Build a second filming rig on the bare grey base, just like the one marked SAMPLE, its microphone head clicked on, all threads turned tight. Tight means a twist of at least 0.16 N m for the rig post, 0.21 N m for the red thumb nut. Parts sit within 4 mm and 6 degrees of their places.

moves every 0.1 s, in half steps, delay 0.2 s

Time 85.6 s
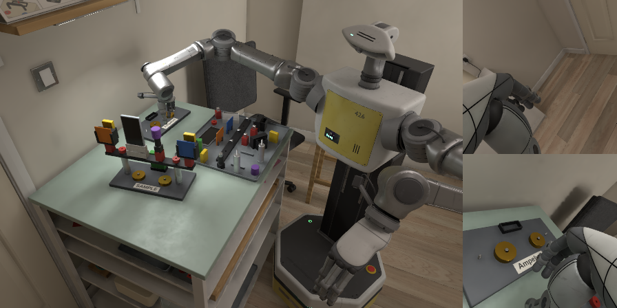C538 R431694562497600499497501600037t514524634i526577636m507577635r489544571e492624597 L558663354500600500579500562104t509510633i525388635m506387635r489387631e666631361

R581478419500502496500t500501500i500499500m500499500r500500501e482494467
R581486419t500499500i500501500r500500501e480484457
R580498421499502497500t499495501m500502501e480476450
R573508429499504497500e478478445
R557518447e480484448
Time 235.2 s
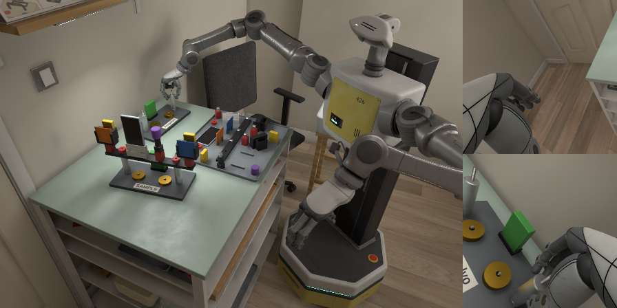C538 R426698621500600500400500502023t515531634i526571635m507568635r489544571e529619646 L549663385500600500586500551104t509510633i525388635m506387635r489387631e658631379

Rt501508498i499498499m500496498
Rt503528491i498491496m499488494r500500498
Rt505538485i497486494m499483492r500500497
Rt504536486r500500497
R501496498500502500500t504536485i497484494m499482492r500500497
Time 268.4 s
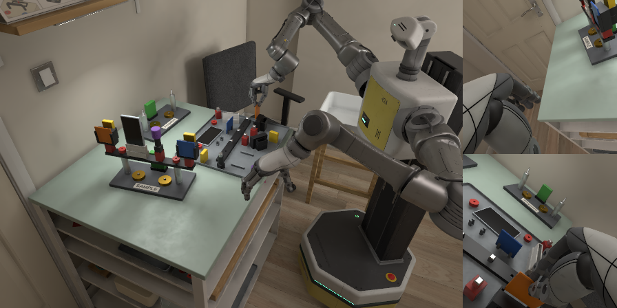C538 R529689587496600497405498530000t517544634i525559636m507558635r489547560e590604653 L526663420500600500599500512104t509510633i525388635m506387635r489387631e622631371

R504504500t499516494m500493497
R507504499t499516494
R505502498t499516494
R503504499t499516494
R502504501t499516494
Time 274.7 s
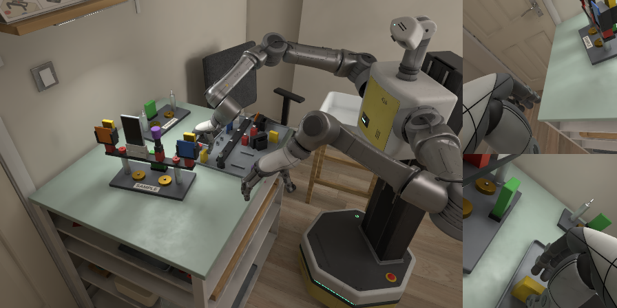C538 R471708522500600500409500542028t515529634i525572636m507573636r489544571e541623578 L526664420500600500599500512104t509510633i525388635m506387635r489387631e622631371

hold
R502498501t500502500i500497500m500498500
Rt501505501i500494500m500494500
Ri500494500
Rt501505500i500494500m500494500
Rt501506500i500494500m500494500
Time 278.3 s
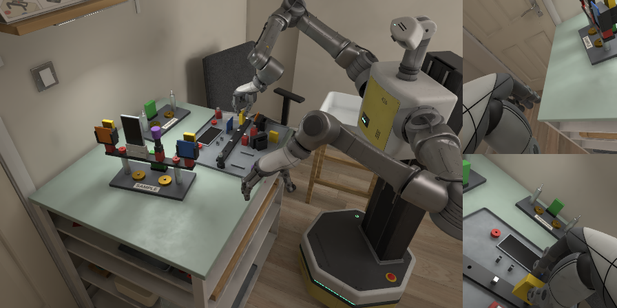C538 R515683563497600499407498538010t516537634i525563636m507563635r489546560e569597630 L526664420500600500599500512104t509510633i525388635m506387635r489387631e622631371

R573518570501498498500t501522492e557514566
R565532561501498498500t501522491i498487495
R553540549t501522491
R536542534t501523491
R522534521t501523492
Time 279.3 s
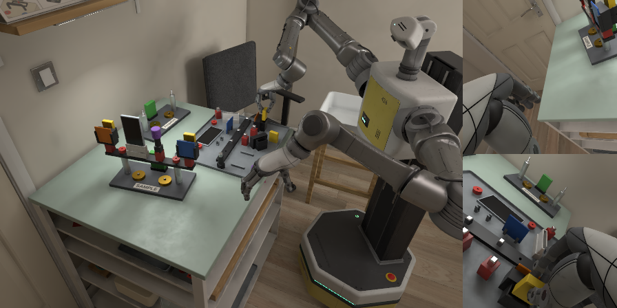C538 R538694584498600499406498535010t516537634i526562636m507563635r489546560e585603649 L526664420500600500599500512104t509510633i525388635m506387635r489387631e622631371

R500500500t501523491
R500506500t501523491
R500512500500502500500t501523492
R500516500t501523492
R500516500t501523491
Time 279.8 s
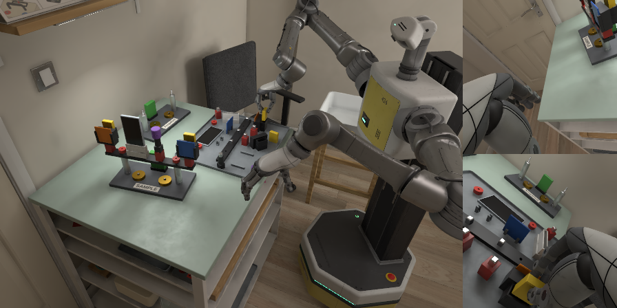C538 R538695584498600499406499535010t516537634i526562636m507563635r489546560e583603648 L526664420500600500599500512104t509510633i525388635m506387635r489387631e622631371

Rt501523491
Rt501523491
Rt501523491
Rt501523491
R502502501t500523492
R502514501t500522492
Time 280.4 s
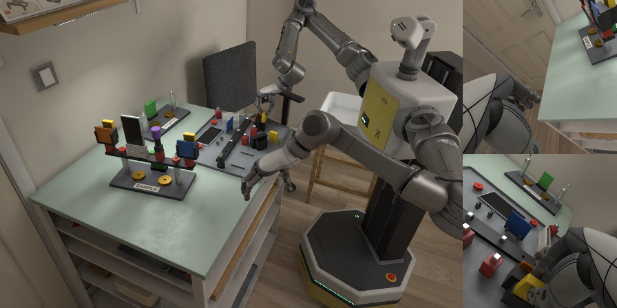C538 R537698584498600499407499536010t516537634i526562636m507563635r489546560e582604648 L526664420500600500599500512104t509510633i525388635m506387635r489387631e622631371

R502524501t500517494i498491496m499492496
R502518501t500506498i500497499m500497499
Rt500500499i500501500m500501500
Rt500499500
R503498499i500501500m500501500
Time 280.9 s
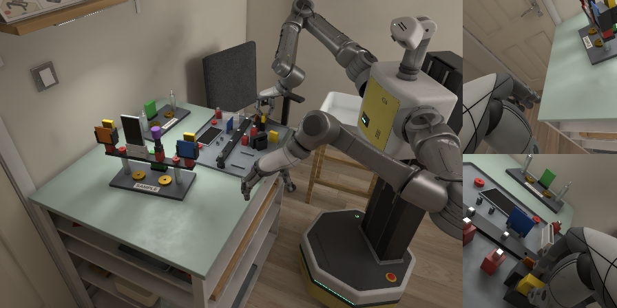C538 R537702584498600499407499536011t516536634i526563636m507563635r489546560e580606647 L525664420500600500599500512104t509510633i525388635m506387635r489387631e622631371

Ri500501500m500501500
Rt500498500i500503500m500503500
Rt499495500i500506500m500506500r500499503
Rt499496500m500505500r500498506
Rt500499500r500497507
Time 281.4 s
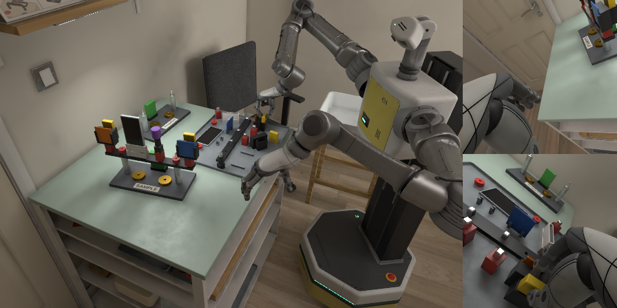C538 R538702583498600499407499536017t516534634i526566636m507566636r489546560e579606647 L526664420500600500599500512104t509510633i525388635m506387635r489387631e622631371

Rr500498507
hold
Rr500500503
hold
hold
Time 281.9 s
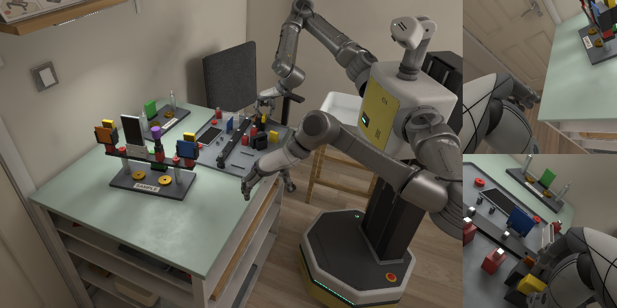C538 R538702583498600499407499536023t515531634i526570636m507570636r489543570e579606647 L526664420500600500599500512104t509510633i525388635m506387635r489387631e622631371

R499478502
R493456501r500500501e518480501
R475440495500502500500i500499500
R453436490500504500500i500498500m500499500
R427448487501504498500t500501500m500498500
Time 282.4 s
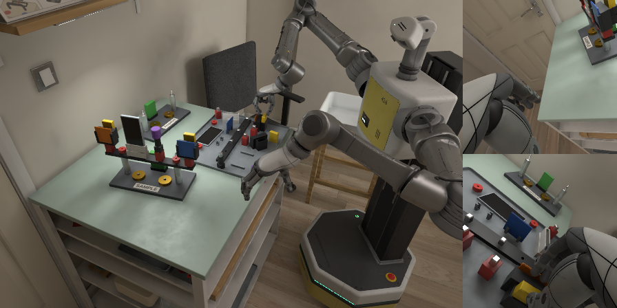C538 R535694583498600499407498536023t515531634i526570636m507570636r489543571e583602647 L526663420500600500599500512104t509510633i525388635m506387635r489387631e622631371

R409466487501504498500
R401490485500506500500e452496455
R401512485500506500500e444504449
R410530485500504500500
R424542488500504500500
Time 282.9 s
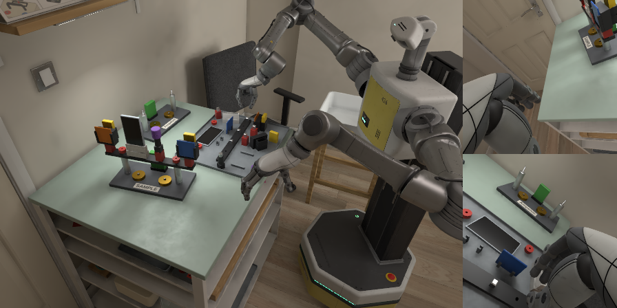C538 R511688579500600500409500541020t516532634i526568636m507569636r489543572e574600638 L525664420500600500599500512104t509510633i525388635m506387635r489387631e622631371

R447540493
R467532498501502503500
R487518499
hold
R502500501499500502500
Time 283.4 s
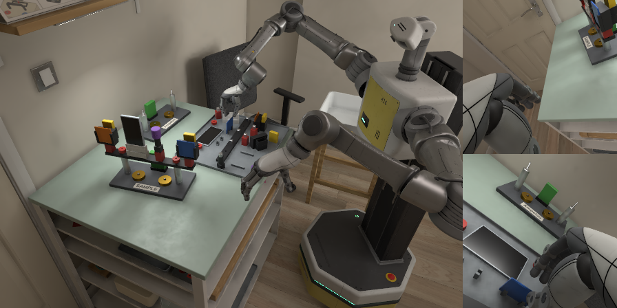C538 R498697577501600501410500543020t516532634i526568636m507569636r489543572e564606631 L526664420500600500599500512104t509510633i525388635m506387635r489387631e622631371

hold
R502502501
R502510501
R502522501
R502526501
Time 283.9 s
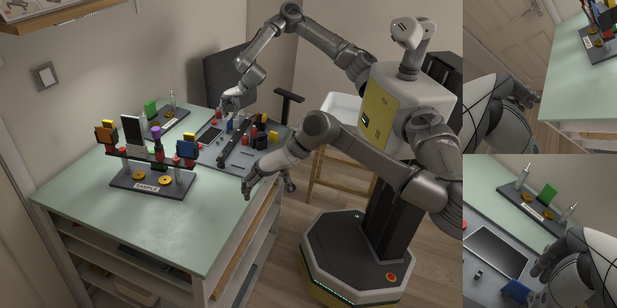C538 R498698577500600500410500543020t516532634i526568636m507569636r489543572e564606631 L526664420500600500599500512104t509510633i525388635m506387635r489387631e622631371

R502524501
R502512501
hold
hold
Rt500503500i500495500m500496500
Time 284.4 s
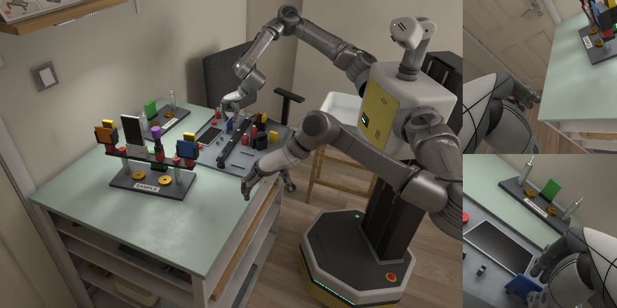C538 R498703577500600500410500543020t516532634i526568636m507569636r489543572e562609630 L526664420500600500599500512104t509510633i525388635m506387635r489387631e622631371

R502500501t501505500i500494500m500494500
Ri500493499
Rt501504500i500493499m500494499
Rt501504500i500494500m500494500
Rt501504500i500495500m500495500
Rt501504500i500496500m500495500
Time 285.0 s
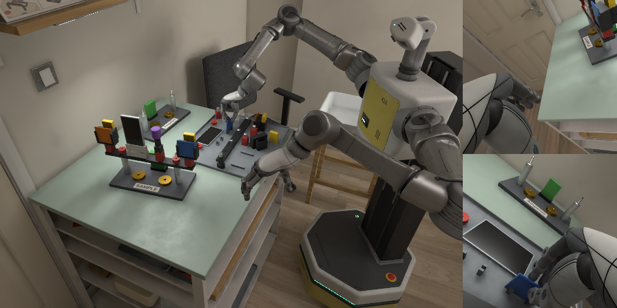C538 R498703577500600500410500543005t517539634i526559635m507560635r489543572e562609630 L526664420500600500599500512104t509510633i525388635m506387635r489387631e622631371

Rt500502499i499498499m500499499
Rt501509497i498495498m499496498r500501498
Rt501515494i498493497m499494496r500500497
R502488501t501517494i498492497m499493496r500500497
R502472501t501516494i498491496m500493496r500500497
R502462501t501515495r500500497
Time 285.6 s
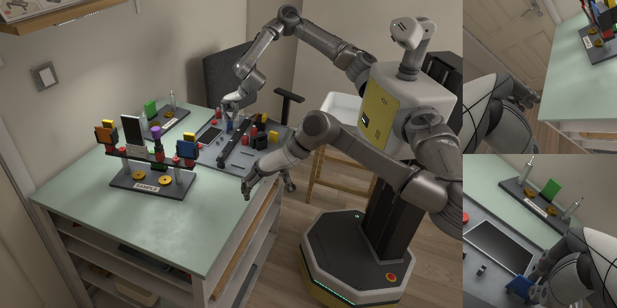C538 R498703577500600500410500543000t517541634i526557635m506557635r489543569e562608630 L526664420500600500599500512104t509510633i525388635m506387635r489387631e622631371

R504462502t501515495r500500497
R503470499t501516494i498492497m499493497r500500497
Rt501516494r500501497
R502496501t501516494r500501497
Rt501515495r500501497
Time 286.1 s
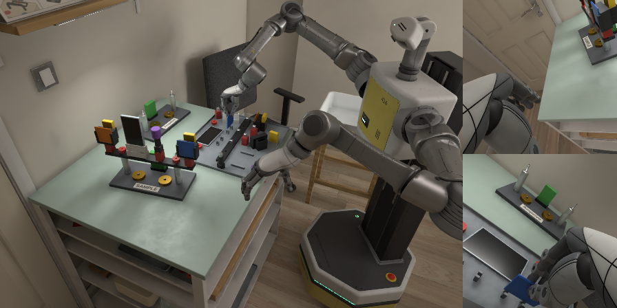C538 R498695577500600500410500543000t517542634i526556635m507557635r489544565e565605631 L526663420500600500599500512104t509510633i525388635m506387635r489387631e622631371

Rt501515494r500501498
R509492496500504500500t501515494e495492488
R518482487500512500500t501515494r500502499
R535470474500520500500t501515495
R549462461500528500500t501515495
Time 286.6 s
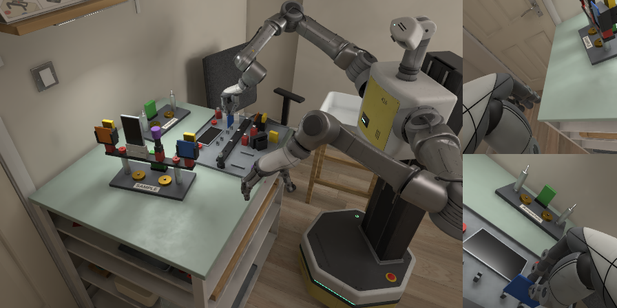C538 R499694576500600500411500545000t517542634i526556635m507557635r489545561e565603630 L526663420500600500599500512104t509510633i525388635m506387635r489387631e622631371

R557460454502534501500t500515495
R563466452502536501500t500515494
R564476451500538500500t500515494
R564486451500538500500t500515494
R561498451502536501500t500515495e471490427
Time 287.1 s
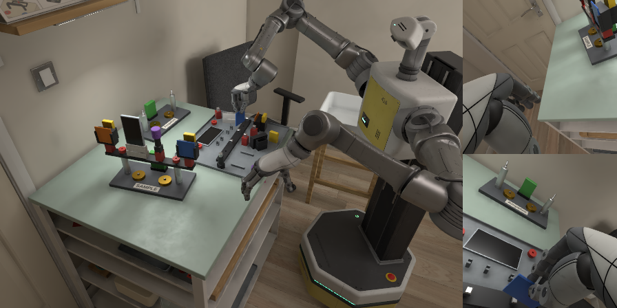C538 R512685565499600500427499568000t517542634i526556635m507557635r489547560e561597619 L526664420500600500599500512104t509510633i525388635m506387635r489387631e622631371

R557508454502534501500t500515495e471496427
R551514462501530498500t500515495
R538518473499522497500t500515494
R524514486498514499500t500515494
R512506495500506500500t500515494
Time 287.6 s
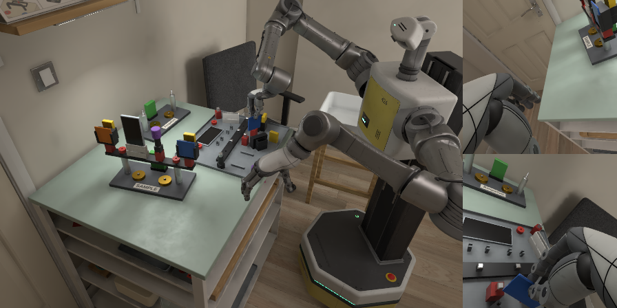C538 R526686553498600502451498587000t517542634i526556635m507557635r489547560e555596603 L526664420500600500599500512104t509510633i525388635m506387635r489387631e622631371

Rt500515495
Rt500515495
Rt500515495
R501502503t500515494
R500506504502500501500t500515494
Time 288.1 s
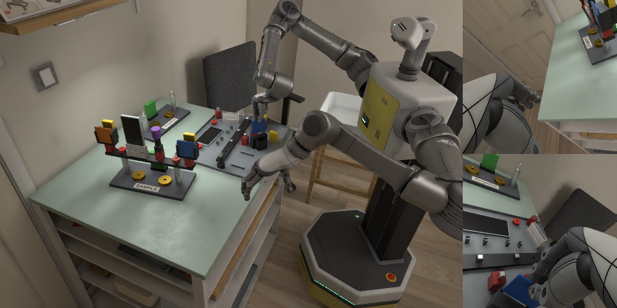C538 R528688552498600502454498589000t517542634i526556635m507557635r489547560e554597601 L526664420500600500599500512104t509510633i525388635m506387635r489387631e622631371

R502508505504500500500t500515494
R503508504t500515495
R502506501t500515495
R503504499t500515495
R504504500t500515494i497491496
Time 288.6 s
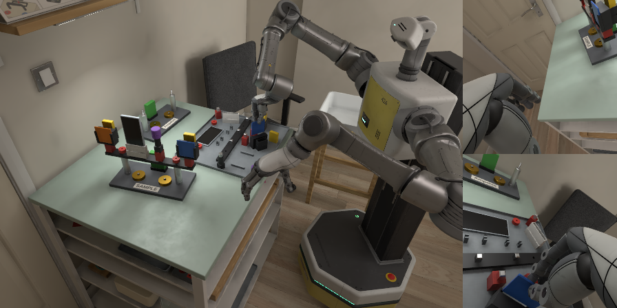C538 R528690552498600504454496589000t517542634i526556635m507557635r489547560e553598600 L526664420500600500599500512104t509510633i525388635m506387635r489387631e622631371

R504504502t500515494
R502504501t500515494
R501506503t499515495
R501506503t499515495
R501504503t499515495
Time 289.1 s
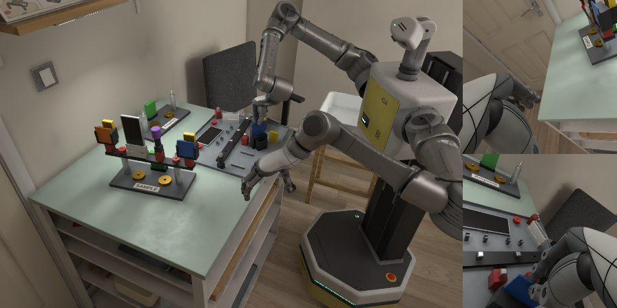C538 R528691552498600504454496589000t517542634i526556635m507557635r489547560e552599600 L526664420500600500599500512104t509510633i525388635m506387635r489387631e622631371

R502502501499500502500t499515495
Rt499515495
Rt499515495
Rt499515495
Rt499515494
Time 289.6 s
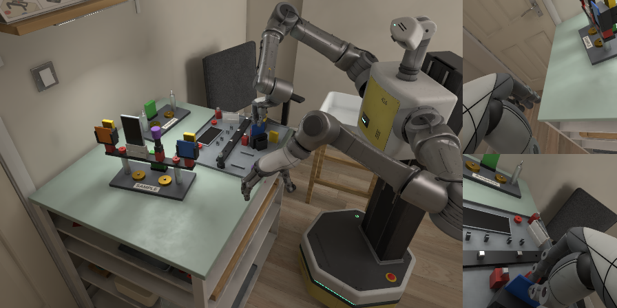C538 R528692552498600503454496589000t517541634i526556635m507557635r489547560e552599599 L526664420500600500599500512104t509510633i525388635m506387635r489387631e622631371

R503506504t499515494i498492497
R503518504t499515494
R501528503t499515495
R501532503t499515495
R502530501t499515495
R504528502t499515494
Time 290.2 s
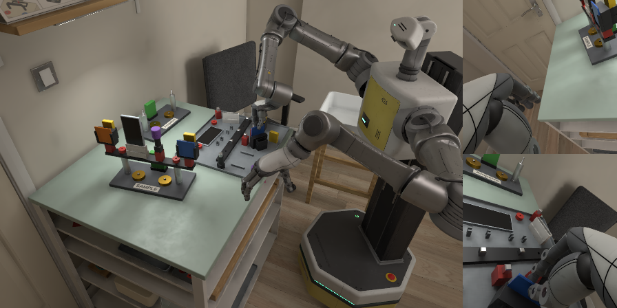C538 R528698552498600504454496589000t517542634i526556635m507557635r489547560e550603598 L526664420500600500599500512104t509510633i525388635m506387635r489387631e622631371

R504520502t498515494
Rt498515494
Rt499508497i499495498m500496498
Rt500500501i500499500m500499500
Rt500499500i500501500m500501500
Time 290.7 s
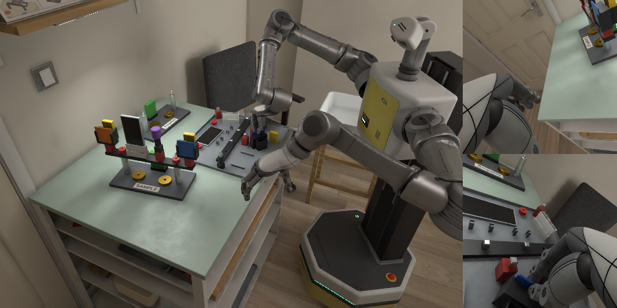C538 R528702552498600504454496589000t517541634i526556635m507557635r489547560e549605597 L526664420500600500599500512104t509510633i525388635m506387635r489387631e622631371

R501500503
Rt500500499i500501499m500501499
Rt500499500i500502500m500501500
Rt499496500i500506500m500505500
Rt499492500i500510500m500510500r500498505
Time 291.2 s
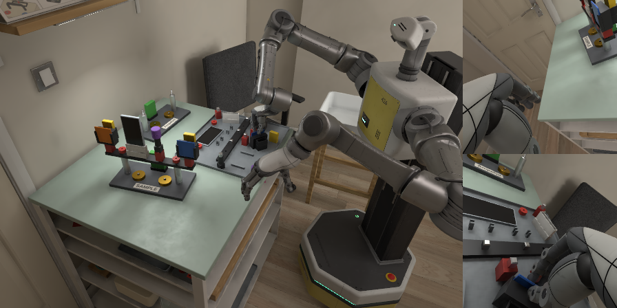C538 R528702552498600503454496589003t517539634i526558635m507559635r489547560e549605597 L526664420500600500599500512104t509510633i525388635m506387635r489387631e622631371

Ri499509500r500497507
Rt499497500r500497507
Rr500499506
hold
hold
